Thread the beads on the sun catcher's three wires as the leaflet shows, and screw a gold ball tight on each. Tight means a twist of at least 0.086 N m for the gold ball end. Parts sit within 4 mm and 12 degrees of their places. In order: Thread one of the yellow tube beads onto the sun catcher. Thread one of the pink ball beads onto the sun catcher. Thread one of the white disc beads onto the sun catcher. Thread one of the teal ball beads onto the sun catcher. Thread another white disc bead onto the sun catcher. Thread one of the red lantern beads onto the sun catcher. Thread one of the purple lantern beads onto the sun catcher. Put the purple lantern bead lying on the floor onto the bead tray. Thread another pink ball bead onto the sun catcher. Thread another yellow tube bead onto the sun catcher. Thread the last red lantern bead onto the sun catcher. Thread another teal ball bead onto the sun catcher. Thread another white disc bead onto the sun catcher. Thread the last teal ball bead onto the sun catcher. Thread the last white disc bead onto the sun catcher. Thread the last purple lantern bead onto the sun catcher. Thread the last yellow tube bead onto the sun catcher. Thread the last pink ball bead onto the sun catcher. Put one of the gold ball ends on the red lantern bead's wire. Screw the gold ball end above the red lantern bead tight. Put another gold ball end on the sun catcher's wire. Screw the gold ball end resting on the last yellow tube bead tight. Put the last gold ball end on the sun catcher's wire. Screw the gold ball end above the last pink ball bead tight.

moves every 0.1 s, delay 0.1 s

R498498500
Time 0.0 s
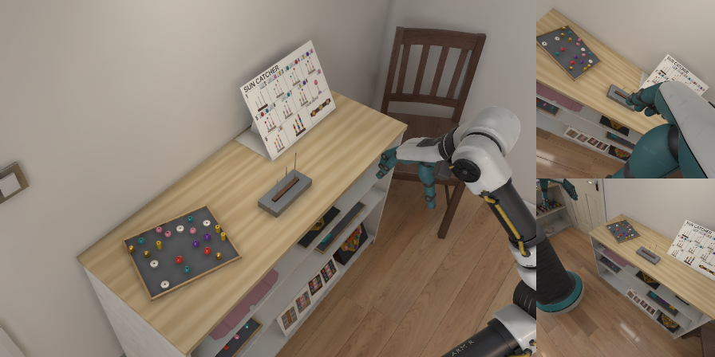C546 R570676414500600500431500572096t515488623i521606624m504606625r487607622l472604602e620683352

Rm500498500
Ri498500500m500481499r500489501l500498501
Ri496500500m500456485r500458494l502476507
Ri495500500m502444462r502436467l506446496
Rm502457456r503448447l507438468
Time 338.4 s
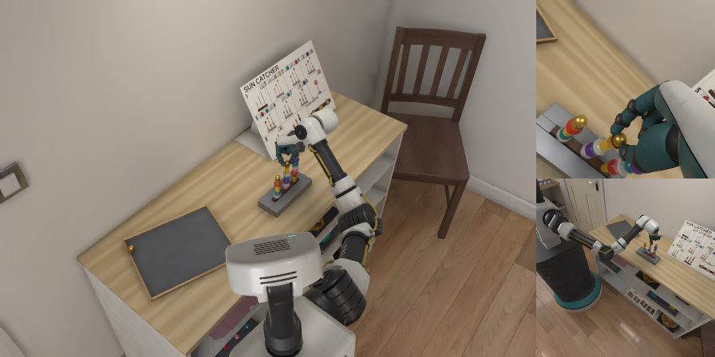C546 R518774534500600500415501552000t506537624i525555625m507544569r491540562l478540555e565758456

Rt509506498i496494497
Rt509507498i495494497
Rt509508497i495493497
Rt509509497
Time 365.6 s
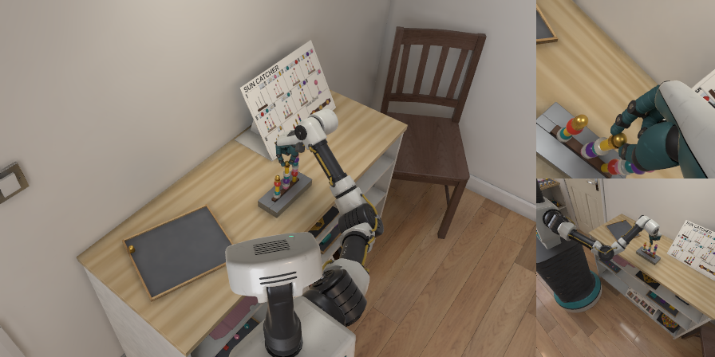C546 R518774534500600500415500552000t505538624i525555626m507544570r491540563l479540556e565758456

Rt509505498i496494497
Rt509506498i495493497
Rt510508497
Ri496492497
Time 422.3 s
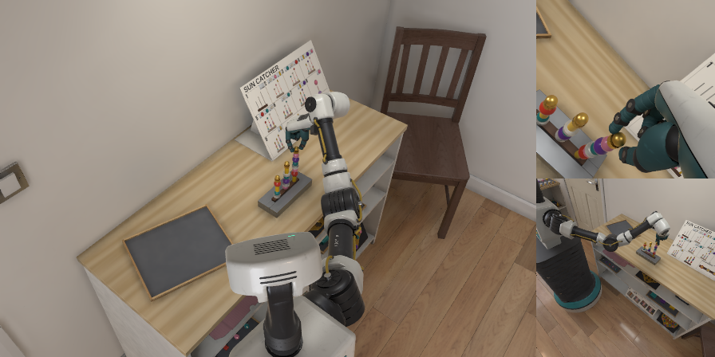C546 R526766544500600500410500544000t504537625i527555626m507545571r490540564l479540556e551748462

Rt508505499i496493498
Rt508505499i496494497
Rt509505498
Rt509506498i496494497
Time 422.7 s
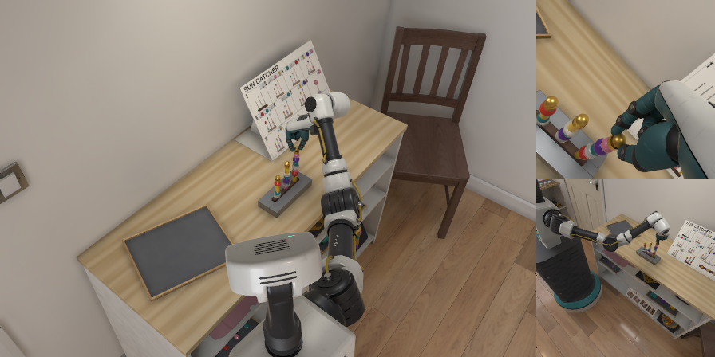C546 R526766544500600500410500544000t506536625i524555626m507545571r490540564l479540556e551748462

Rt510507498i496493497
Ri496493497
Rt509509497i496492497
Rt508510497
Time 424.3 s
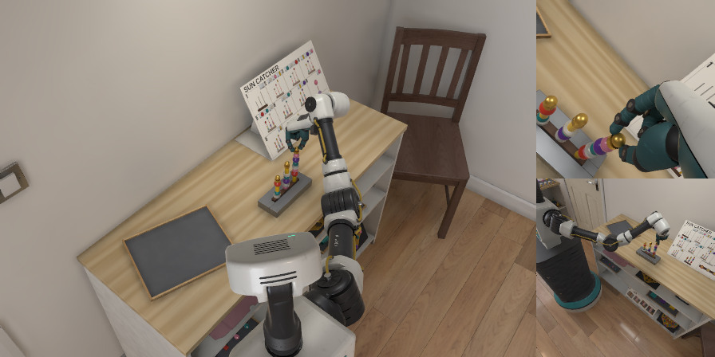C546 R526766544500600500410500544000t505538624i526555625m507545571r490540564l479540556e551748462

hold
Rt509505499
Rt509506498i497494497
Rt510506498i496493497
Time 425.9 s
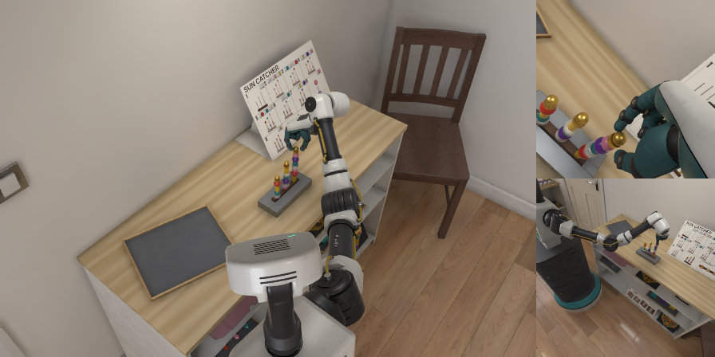C546 R526766544500600500410500544008t506530624i525561626m507545571r490540564l479540556e551748462

Rt503509500i498491499
Rt508510499i494490497
Rt509507500i495492498
hold
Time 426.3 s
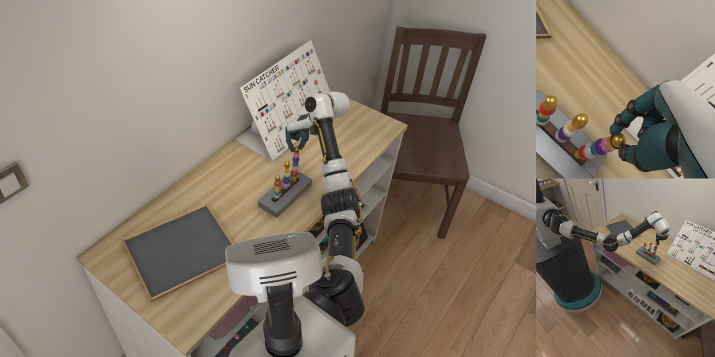C546 R526766544500600500410500544000t505538624i525554626m507545571r490540564l479540556e551748462

Rt509505499i497494498
Ri496494497
Rt509505498i495493497
Rt510507498i495493497
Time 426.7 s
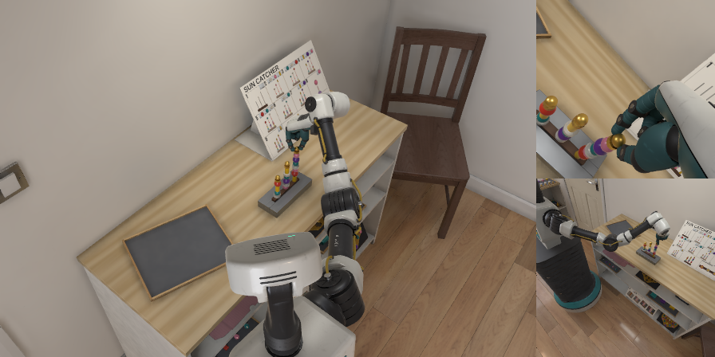C546 R526766544500600500410500544000t507536625i523556626m507545571r490540564l479540556e551748462

Rt510508497i496492497
Ri497492497
Rt508510497
Rt504500500i497502500
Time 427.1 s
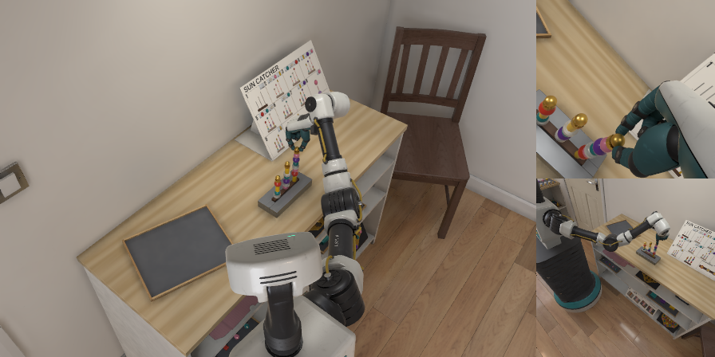C546 R526766544500600500410500544004t513532625i517557626m507545571r490540564l479540556e551748462

Rt503497500i498504500
Rt503496500i499506500
Rt500496500i501504500
Rt494499500i506502500
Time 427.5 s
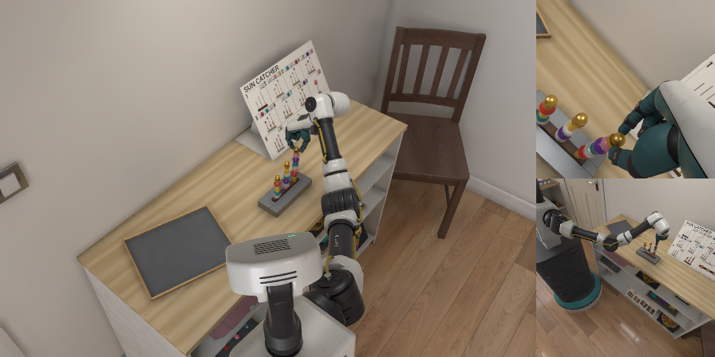C546 R526766544500600500410500544008t516530625i515561626m507545571r490540564l479540556e551748462

Rt488503500i510497500
Rt487506500i512494500
Rt492507499i507493499
Rt500508499i501492499
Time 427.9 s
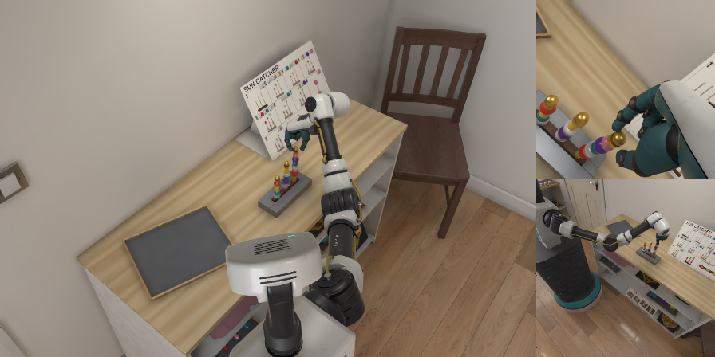C546 R526766544500600500410500544006t504532625i527559626m507545571r490540564l479540556e551748462

Rt506510499i495491498
Rt508510499i494490498
Rt508505500i495493498
Rt508504499i496493497
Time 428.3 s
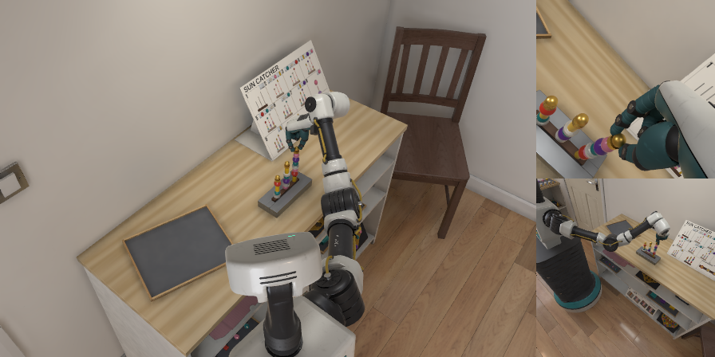C546 R526766544500600500410500544000t505538624i525555626m507545571r490540564l479540556e551748462

Rt509505499i497494497
Rt509506498i496494497
R500499498t510507498i496493497
Rt510507497i496492496
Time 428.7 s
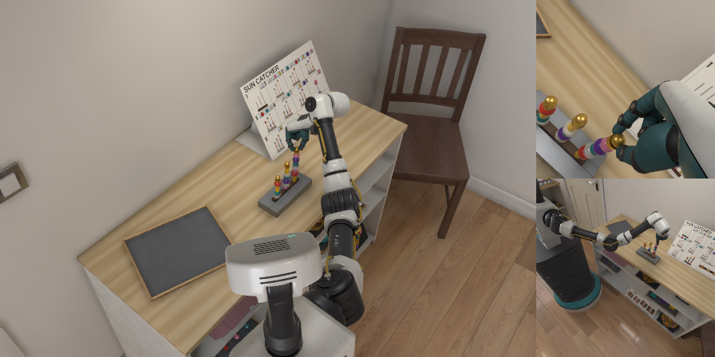C546 R526766544500600500410500544001t508535625i522557626m507545571r490540564l479540556e551748462

Ri496492497
Rt508510497
hold
Rt503498500i499502500
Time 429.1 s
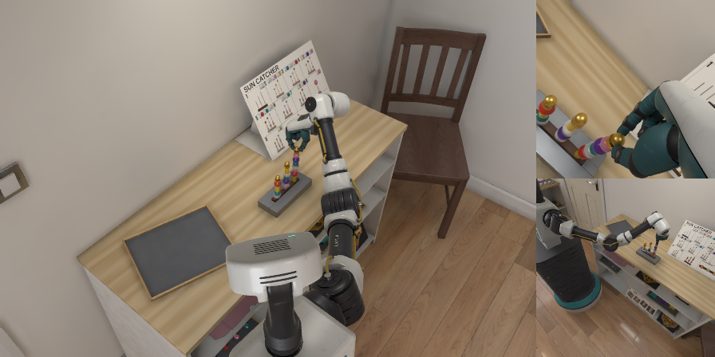C546 R526766544500600500410500544004t514533625i516558626m507545571r490540564l479540556e551748462

Rt502495500i499505500
Ri499505500
Rt497497500i504503500
Rt491501500i509500500
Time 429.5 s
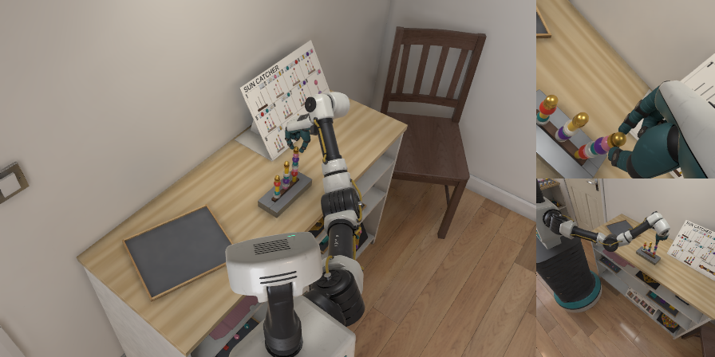C546 R526767544500600500410500544010t516528625i515562626m507545571r490540564l479540556e551748462

Rt487505500i512496500
Rt489507500i509494500
Rt496508499i503493499
Rt504509499i497491498
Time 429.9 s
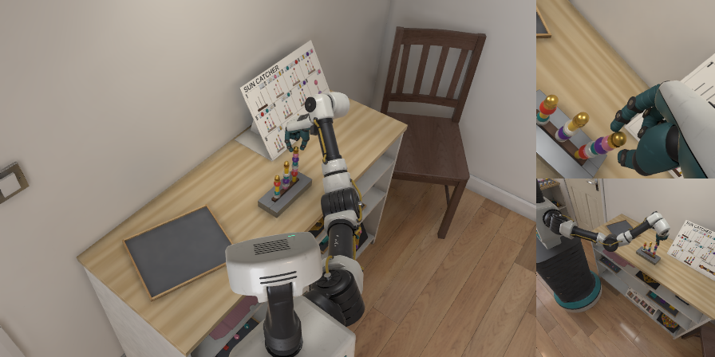C546 R526767544500600500410500544004t503533625i528558626m507545571r490540564l479540556e551748462

Rt509510498i495489497
Rt509506500i496492498
Ri496494498
Rt508505499
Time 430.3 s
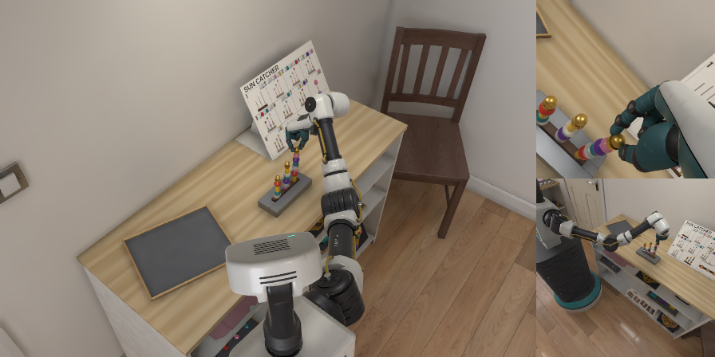C546 R526766544500600500410500544000t506537624i525554626m507545571r490540564l479540556e551748462

Rt509506498i496494497
Rt509506498i496493497
Rt509507498i495493497
Rt509508497
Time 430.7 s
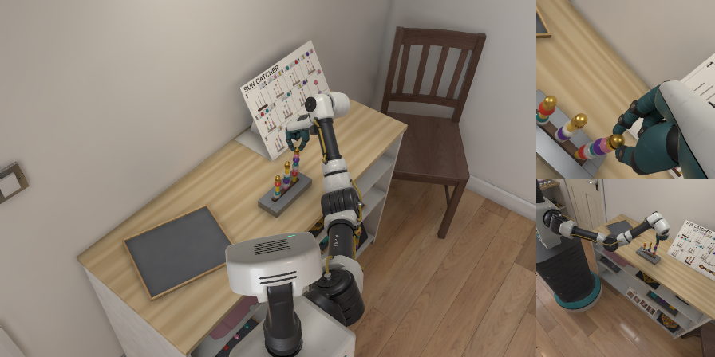C546 R526766544500600500410500544001t509534625i521556626m507545571r490540564l479540556e551748462

Rt509509497i497492497
Ri499492497
Rt505500500i498503500
Rt504497499i499506500
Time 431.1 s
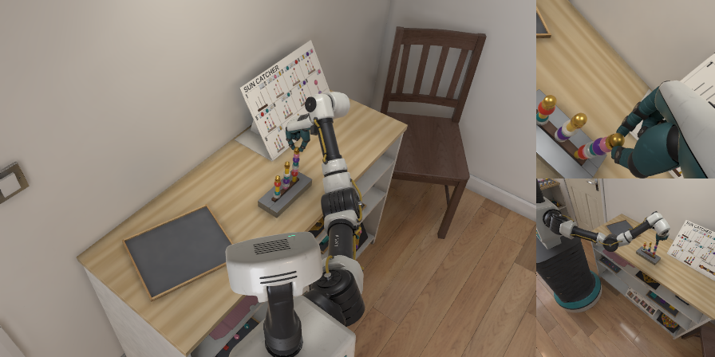C546 R526766544500600500410500544004t513532625i517557626m507545571r490540564l479540556e551748462

Rt503496500i499506500
Rt498496500i501504500
Rt492499500i506501500
Rt488503500i511497500
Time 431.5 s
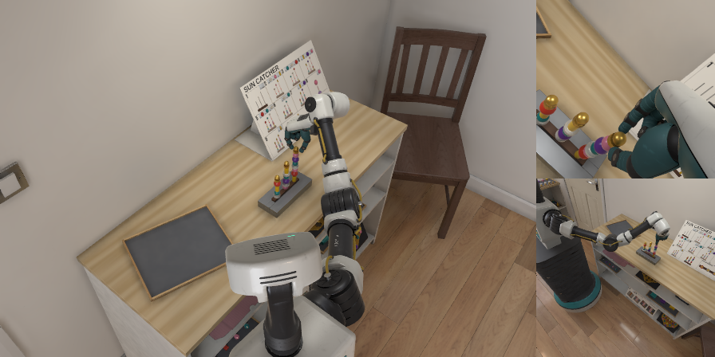C546 R526766544500600500410500544011t515528625i516563626m507545571r490540564l479540556e551748462

Rt488506500i511494500
Rt494507500i506493500
Rt501509500i499492499
Rt507510499i495490498
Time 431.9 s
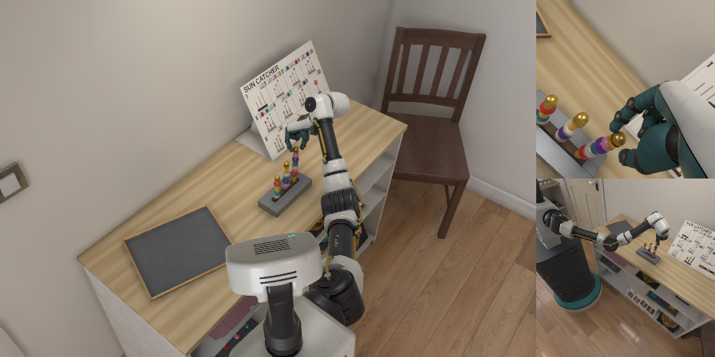C546 R526767544500600500410500544002t503534625i528557626m507545571r490540564l479540556e551748462

Rt508510498i495490497
Rt508505499i496493498
Rt508505499
Rt509505499i496494497
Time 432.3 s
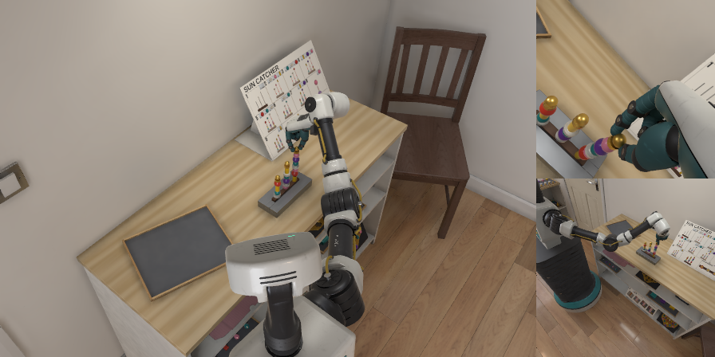C546 R526767544500600500410500544000t506537624i525555626m507545571r490540564l479540556e551748462

Rt509506498i496494497
Rt510507498i496493497
Rt510508497i496493497
Rt509509497i496492497
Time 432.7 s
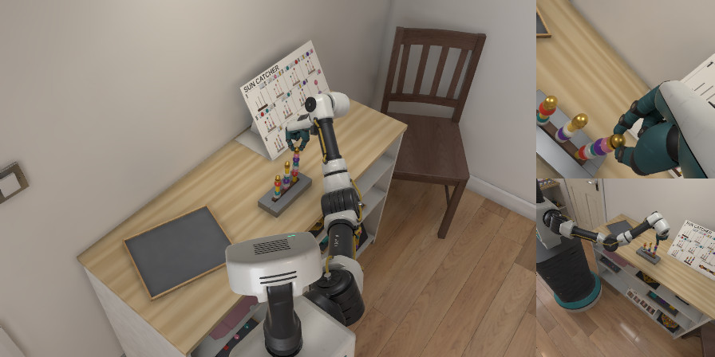C546 R526767544500600500410500544002t510534625i521557626m507545571r490540564l479540556e551748462

Rt508510497
hold
Rt503498500i499503500
Rt502495500i499506500
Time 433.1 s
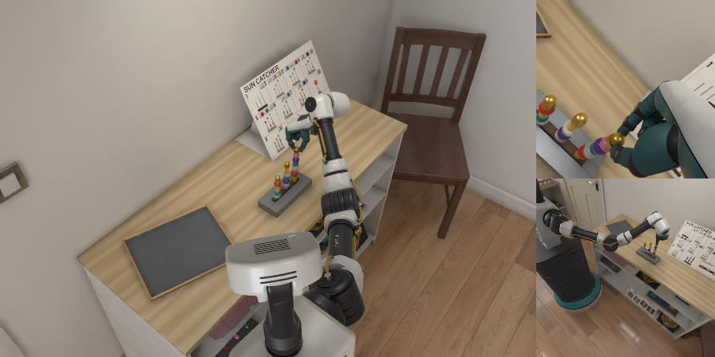C546 R526766544500600500410500544004t515532625i516557626m507545571r490540564l479540556e551748462

Rt500496500i500506500
Rt495498500i505503500
Rt490502500i510499500
Rt487505500i512495500
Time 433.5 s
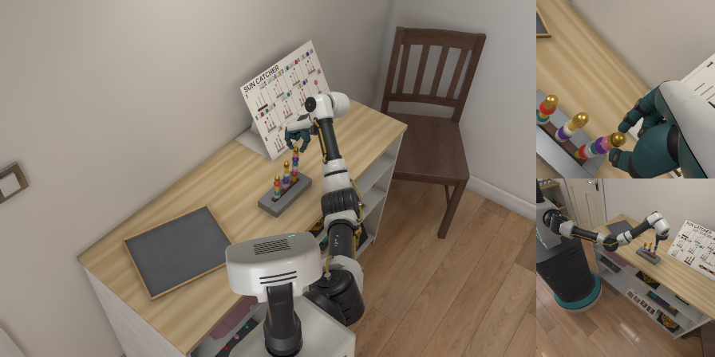C546 R526766544500600500410500544011t513528625i518563626m507545571r490540564l479540556e551748462

Rt491507500i508494500
Rt498508499i502492499
Rt505510499i496490498
Rt508510498i494489497
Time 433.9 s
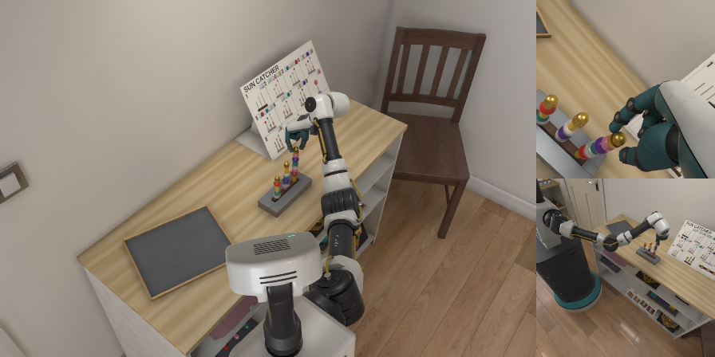C546 R526767544500600500410500544000t504536625i528556626m507545571r490540564l479540556e551748462

Rt508505499i495493498
Rt508505499
Rt509505499i497494497
Rt509506498i497494497
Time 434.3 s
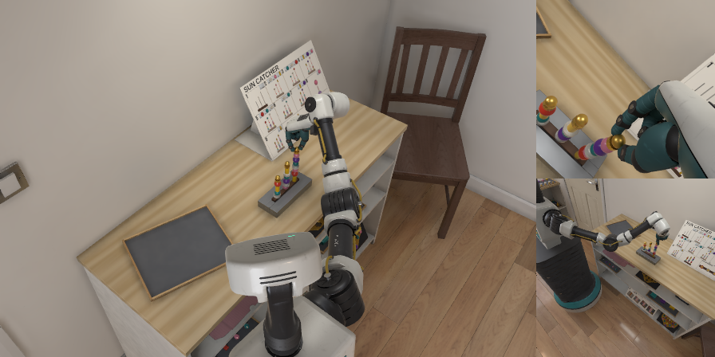C546 R526766544500600500410500544000t506536624i524555626m507545571r490540564l479540556e551748462

Rt510507498i496494497
Ri495493497
Rt509508497
Rt509509497i497492497
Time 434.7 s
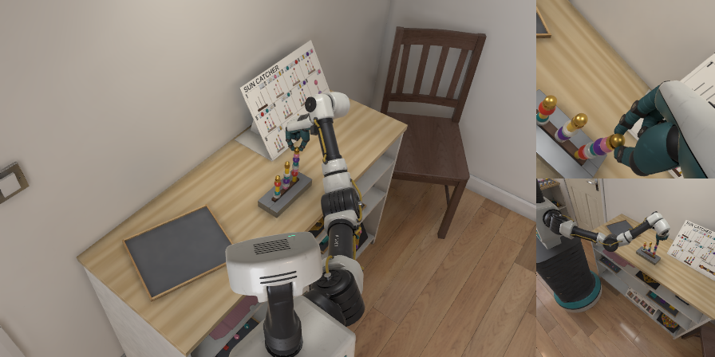C546 R526767544500600500410500544003t510533625i519557626m507545571r490540564l479540556e551748462

hold
Rt504499500i498503500
Rt503496500i499506501
Rt502496500i499506500
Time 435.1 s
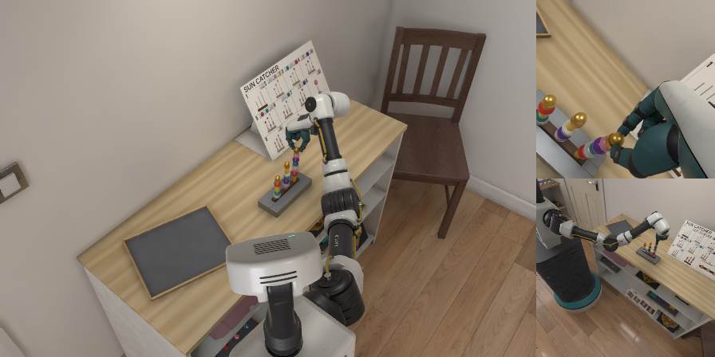C546 R526766544500600500410500544005t515532625i516558625m507545571r490540564l479540556e551748462

Rt497497500i502504500
Rt491500500i508500500
Rt487504500i512496500
Rt488506500i511494500
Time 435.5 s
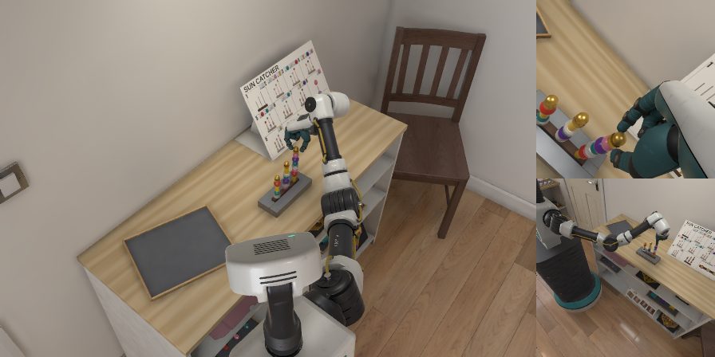C546 R526766544500600500410500544011t511529625i520563626m507545571r490540564l479540556e551748462

Rt495507499i504493499
Rt503509499i498491498
Rt508511499i494490498
Rt509507500
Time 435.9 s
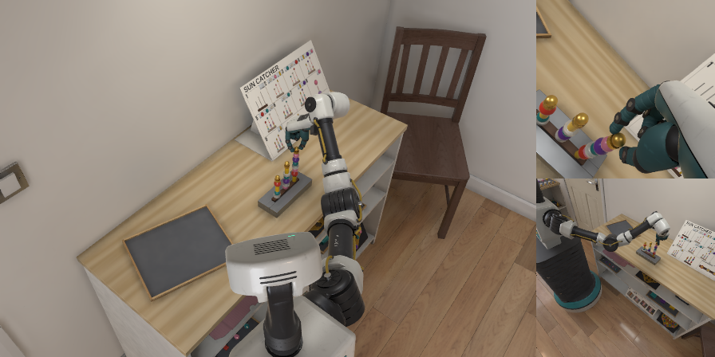C546 R526767544500600500410500544000t505537624i527554625m507545571r490540564l479540556e551748462

hold
Rt509505499i497494497
Ri497494497
Rt510506498i496494497
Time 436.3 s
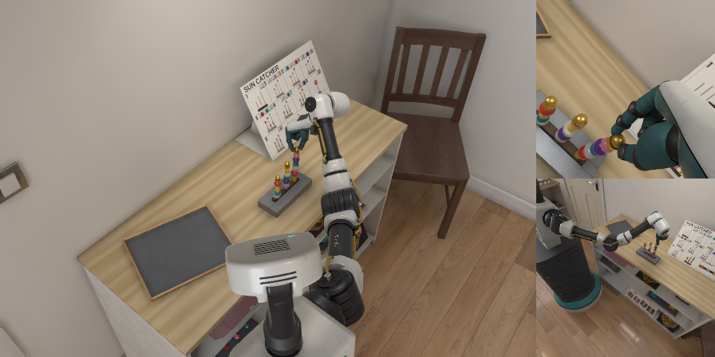C546 R526766544500600500410500544000t507536625i524555626m507545571r490540564l479540556e551748462

Ri495493497
Rt509507497
Rt509509497i496492497
hold
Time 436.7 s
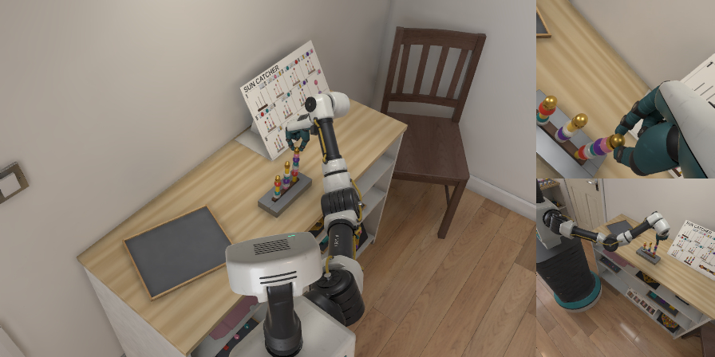C546 R526766544500600500410500544003t511533625i518557626m507545571r490540564l479540556e551748462

Rt505500500i498502500
Rt503497499i499504500
Rt503495499i499506500
Rt500496500i501504500
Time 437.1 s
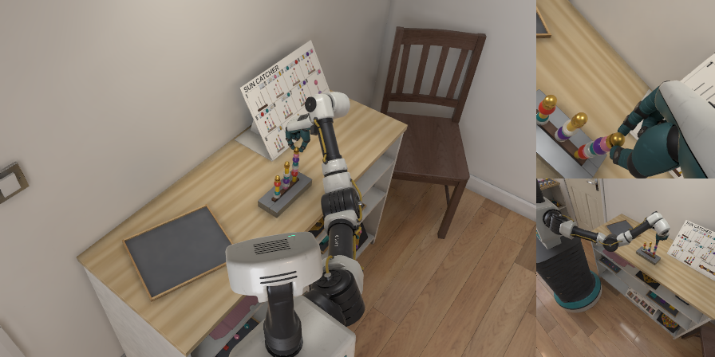C546 R526766544500600500410500544007t515531624i516560626m507545571r490540564l479540556e551748462

Rt494499500i506502500
Rt488503500i510498500
Rt487506500i511495500
Rt492507500i507493500
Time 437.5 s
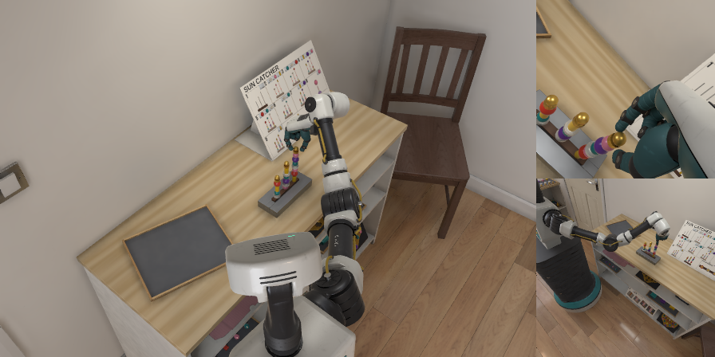C546 R526766544500600500410500544009t508529624i523562626m507545571r490540564l479540556e551748462

Rt500508500i501492499
Rt506510499i496490498
Rt509510499i495490497
Rt508505499i496493498
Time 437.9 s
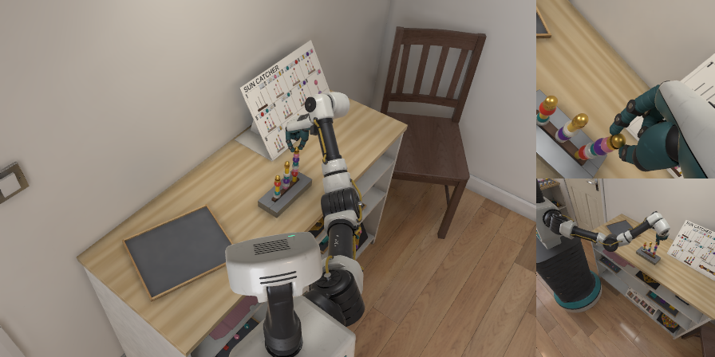C546 R526767544500600500410500544000t505537624i526554626m507545571r490540564l479540556e551748462

Rt508505499
Rt509505499i496494497
Rt509506498i495494497
Rt510506498i495494497
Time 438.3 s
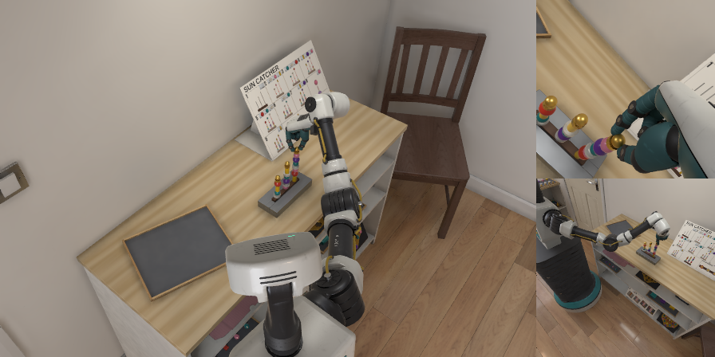C546 R526766544500600500410500544000t507536625i524555626m507545571r490540564l479540556e551748462

Ri495493497
Rt509509497
Rt508510497i498492497
hold
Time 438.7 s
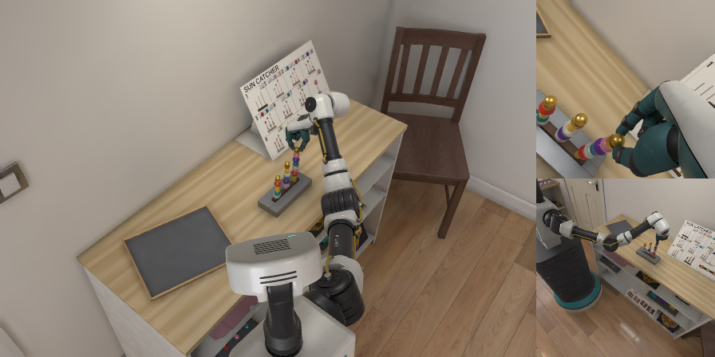C546 R526767544500600500410500544004t513533625i517557626m507545571r490540564l479540556e551748462

Rt503499500i498503500
Rt503496500i499506500
Rt501495500
Rt497497500i504503500
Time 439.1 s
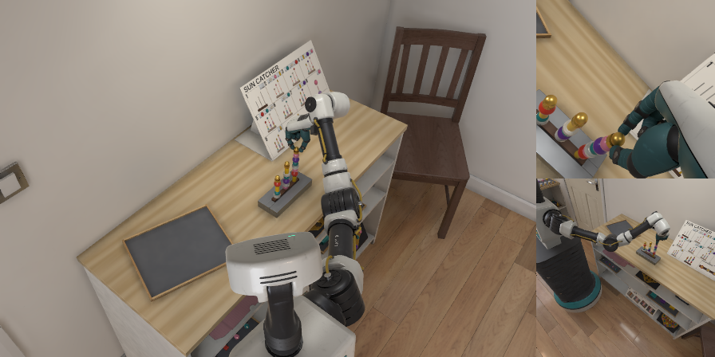C546 R526766544500600500410500544008t516530625i515561626m507545571r490540564l479540556e551748462

Rt490501500i509499500
Rt487505500i512496500
Rt490507500i509494500
Rt497507499i503493499
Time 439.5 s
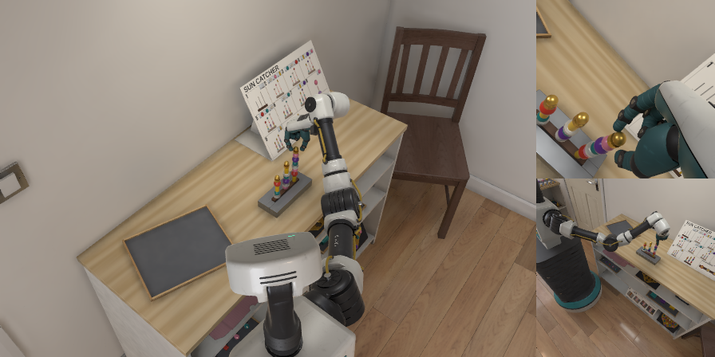C546 R526766544500600500410500544009t507530625i524561626m507545571r490540564l479540556e551748462

Rt504509499i497491498
Rt508510498i495489497
Rt508506499i495492498
Rt508505499i496494498
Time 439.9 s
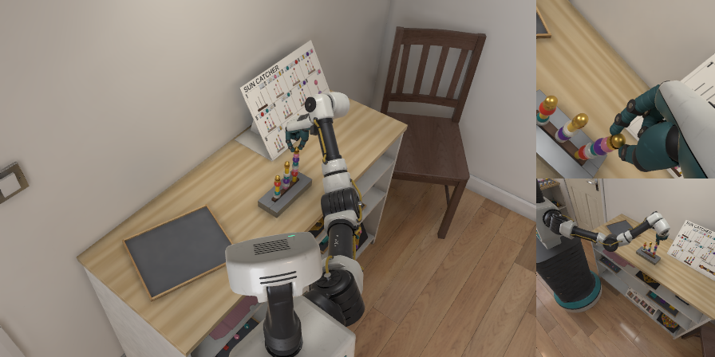C546 R526766544500600500410500544000t506538624i526554625m507545571r490540564l479540556e551748462

Rt508505499
Rt509506498i496494497
Ri495494497
Rt509507498i495493497
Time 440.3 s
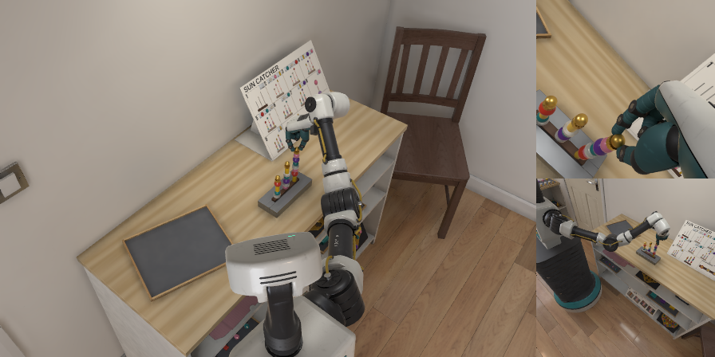C546 R526766544500600500410500544001t508535624i523556626m507545571r490540564l479540556e551748462

Rt509508497i496492497
Rt509509497
Rt508510497i499492497
Rt504500500i499502500
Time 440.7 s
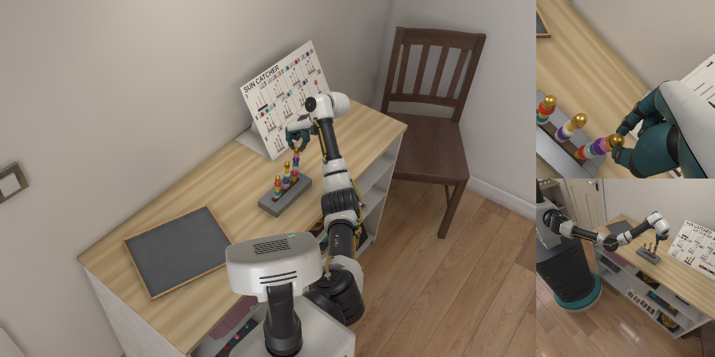C546 R526767544500600500410500544004t514532624i517557626m507545571r490540564l479540556e551748462

Rt503497500i499505500
Rt502495500i499506500
Rt498496500i501504500
Rt492499500i506501500
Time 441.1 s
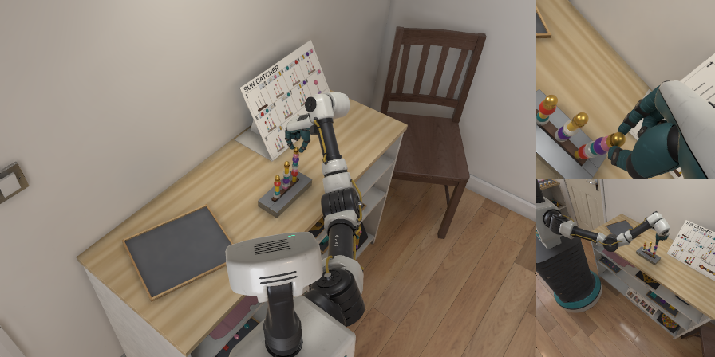C546 R526766544500600500410500544010t517529625i516562625m507545571r490540564l479540556e551748462

Rt488504500i511497500
Rt488507500i511494500
Rt494507500i506493500
Rt501509499i499492499
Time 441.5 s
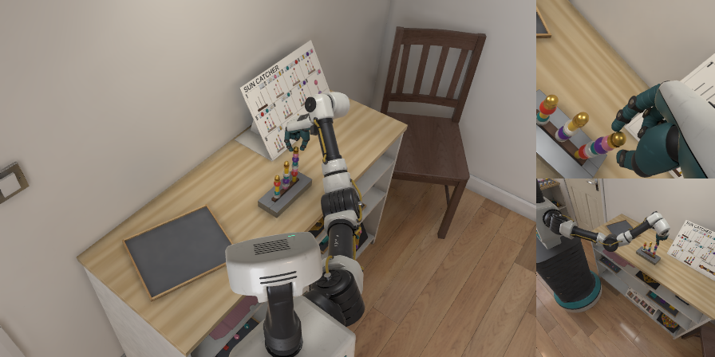C546 R526767544500600500410500544005t504532625i527559626m507545571r490540564l479540556e551748462

Rt507510499i495490498
Rt508510498i495490497
Rt508505500i496493498
Rt508505499
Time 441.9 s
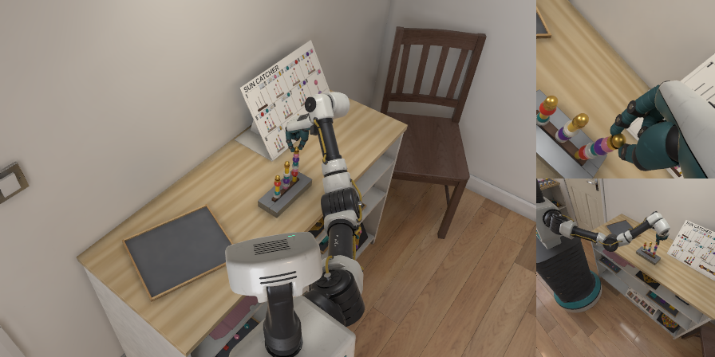C546 R526766544500600500410500544000t505538624i525554626m507545571r490540564l479540556e551748462

Rt509505499i496494497
Rt509506498i495493497
Rt510506497
Rt510507497i496492497
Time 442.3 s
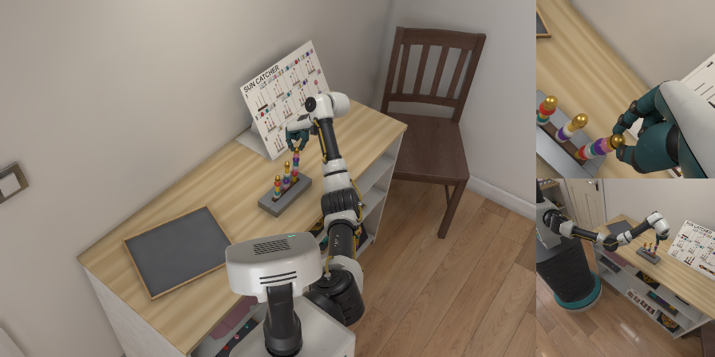C546 R526766544500600500410500544000t508535625i522556626m507545571r490540564l479540556e551748462

Rt509509497i497492497
Rt508510497
R500498497
Rt503498500i498504500
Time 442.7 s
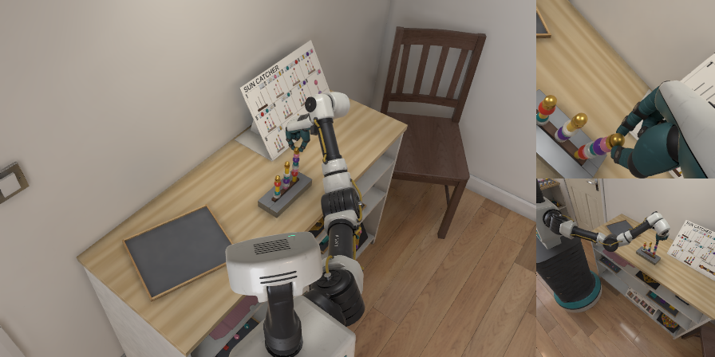C546 R526767544500600500410500544004t514532625i517557626m507545571r490540564l479540556e551748462

Rt502496500i498506500
Rt500496500i499506500
Rt495498500i505503500
Rt489502500i510498500
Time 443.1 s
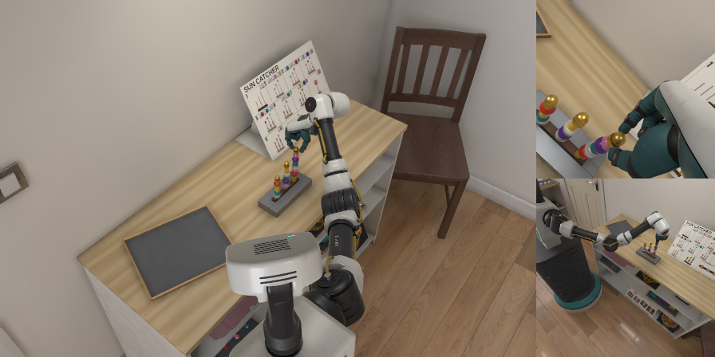C546 R526767544500600500410500544010t516529625i515563626m507545571r490540564l479540556e552748462

Rt487505500i512495500
Rt491507500i508493500
Rt499508499i502493499
Rt505510499i496491498
